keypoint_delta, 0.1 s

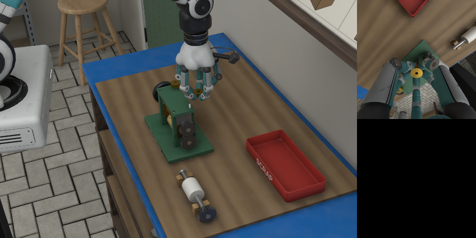R 4 811 1252, 0 100 0, -98 0 -20, 22, tips 0 -19 146, 18 -5 147, 11 15 146, -11 15 146, -17 -6 146. Base. Camera 986, -3 58 81, 100 6 0

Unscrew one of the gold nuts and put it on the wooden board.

R526524510485501497514501503t500512494i480505488m489485489r513486489l517505489 B500500500
